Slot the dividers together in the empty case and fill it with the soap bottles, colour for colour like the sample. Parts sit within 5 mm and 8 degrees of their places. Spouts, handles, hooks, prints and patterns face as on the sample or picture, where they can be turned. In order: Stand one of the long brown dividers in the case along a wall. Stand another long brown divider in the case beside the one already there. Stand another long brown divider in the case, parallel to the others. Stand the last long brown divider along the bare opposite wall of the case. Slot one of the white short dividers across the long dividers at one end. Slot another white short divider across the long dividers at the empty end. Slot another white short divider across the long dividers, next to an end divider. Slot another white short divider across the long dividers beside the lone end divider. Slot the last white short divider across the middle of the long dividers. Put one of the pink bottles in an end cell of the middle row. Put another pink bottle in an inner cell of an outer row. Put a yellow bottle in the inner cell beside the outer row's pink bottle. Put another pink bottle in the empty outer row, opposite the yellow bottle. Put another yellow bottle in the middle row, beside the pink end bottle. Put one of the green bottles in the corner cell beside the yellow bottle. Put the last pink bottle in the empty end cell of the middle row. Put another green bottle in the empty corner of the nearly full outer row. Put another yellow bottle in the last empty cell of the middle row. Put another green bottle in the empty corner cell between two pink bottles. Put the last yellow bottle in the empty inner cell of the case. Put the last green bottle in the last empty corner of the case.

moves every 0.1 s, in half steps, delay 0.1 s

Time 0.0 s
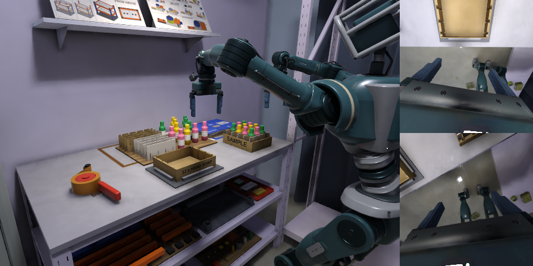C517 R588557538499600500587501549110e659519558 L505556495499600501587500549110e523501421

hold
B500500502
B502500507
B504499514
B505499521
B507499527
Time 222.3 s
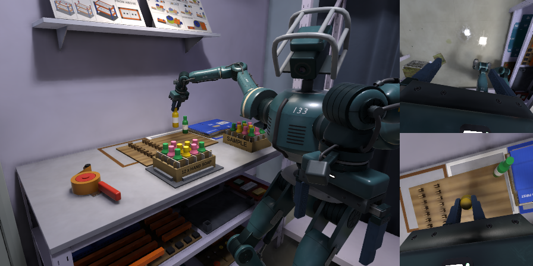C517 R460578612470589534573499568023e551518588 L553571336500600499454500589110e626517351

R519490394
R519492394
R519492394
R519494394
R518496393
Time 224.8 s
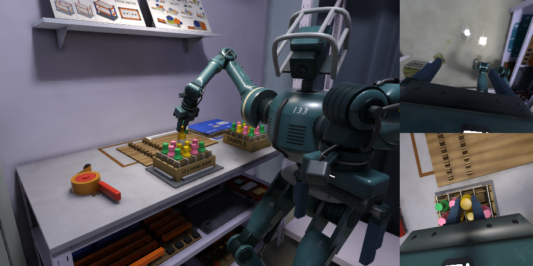C517 R475586531471590533574499568023e531502568 L553571336499600499454500589110e626517351

R500530500
R500530500
R500528500
R500528500
R500530500
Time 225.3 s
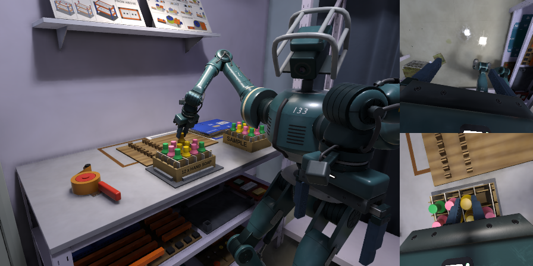C517 R475594531471590533574499568023e526504567 L552571336499600499454500589110e626517351

R500528500
R500524500
R500518500
R499510498
hold
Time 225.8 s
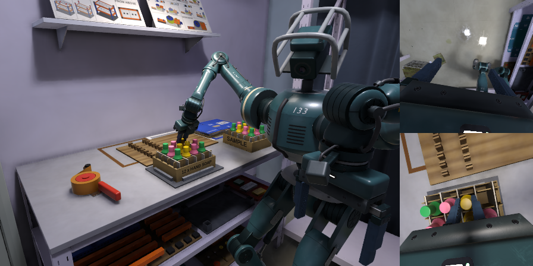C517 R475600531471590533574499568023e522507566 L552571336499600499454500589110e626517351

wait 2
R500500500
R500504500
R500506500
R500500500
hold
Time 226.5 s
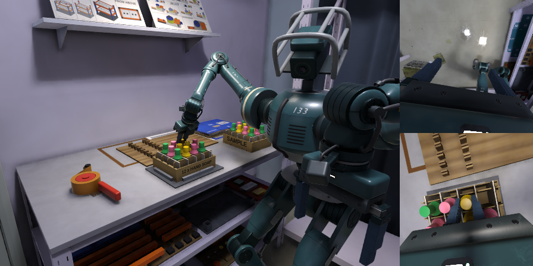C517 R475601531471590533574499568023e521507565 L552571336499600499454500589110e626517351

hold
hold
hold
hold
R500500500500500500512
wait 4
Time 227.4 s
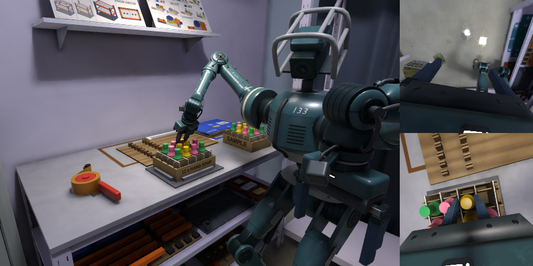C517 R475601531471590533574499568035e521507566 L553571336499600499454500589110e626517351

hold
R501482502
R501464502
R501450504
R501444514500500500507
R500448543
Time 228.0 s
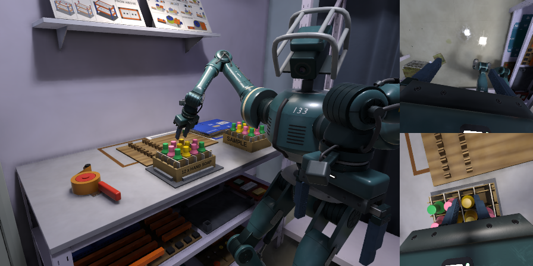C517 R475592532471590533574499568035e526505567 L553571336499600499454500589110e626517351

R499458574e573504545
R499470594e579506543
R500478601500500500500e575506535
R497486604e569506527
R498490605e562506518
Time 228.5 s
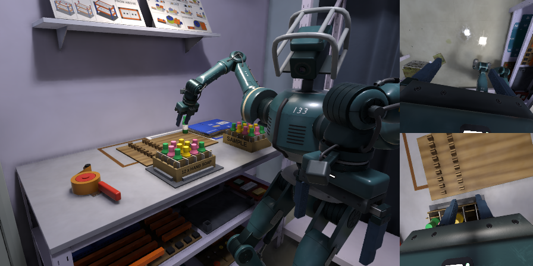C517 R475583554470590532573500568042e545506578 L553571336499600499454500589110e626517351

R498494605e553506512
R498496605500500500500e544508511
R498498605
R498500605
R498502605
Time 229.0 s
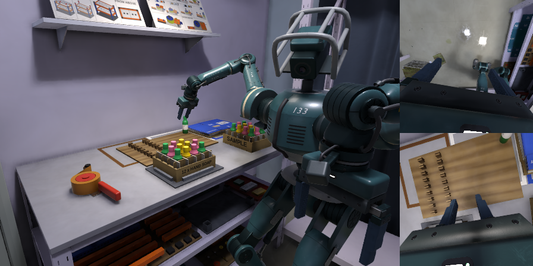C517 R474582583470590532573500568042e559508583 L553571336499600499454500589110e626517351

R498502605500500500500
R497504604
R497504604
R497506604
R497508604500500500500
